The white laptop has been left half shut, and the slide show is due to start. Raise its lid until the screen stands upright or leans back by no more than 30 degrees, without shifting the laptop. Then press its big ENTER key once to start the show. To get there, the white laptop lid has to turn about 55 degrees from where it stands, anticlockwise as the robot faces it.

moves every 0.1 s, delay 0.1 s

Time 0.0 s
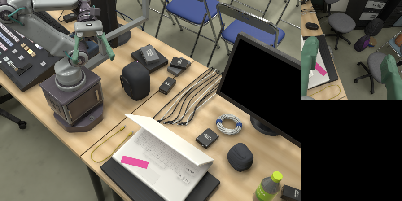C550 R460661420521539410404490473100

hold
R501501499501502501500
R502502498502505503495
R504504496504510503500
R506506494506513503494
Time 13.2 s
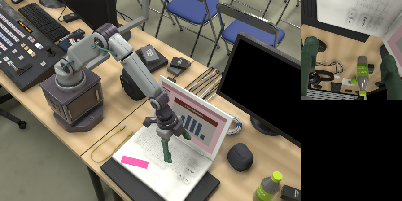C550 R528728381531593480563496578100

hold
hold
hold
hold
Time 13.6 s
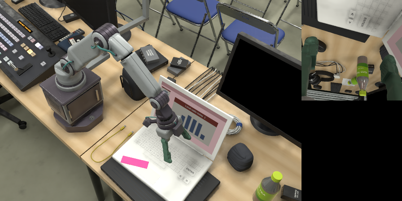C550 R528728381531593480563496578100

hold
hold
hold
hold
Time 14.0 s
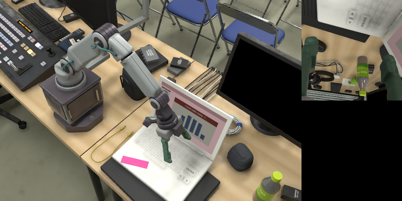C550 R528728381531593480563496578100

done
